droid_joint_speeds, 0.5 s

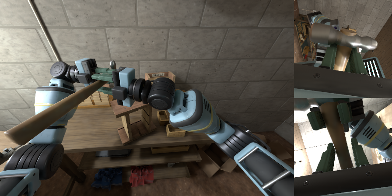R joints 92 16 -54 110 52 -34 -71, 503 129 1192, 35 94 3, 1 3 -100, 33. L joints 87 11 -9 74 114 -96 -138, 552 91 1193, -27 -96 1, 0 1 100, 25. Torso joints 409. Base. Head -4 35. Camera 201 -6 1332, 82 -6 -57, -7 -100 0

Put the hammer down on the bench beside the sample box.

[0.08, 0.07, -0.06, -0.14, 0.24, 0.14, -0.18, 0.70, 0.00, 0.00, 0.00, 0.00, 0.00, 0.00, 0.00, 1.00, 0.000, 0.000, 0.000, 0.000, 0.00, 0.00]
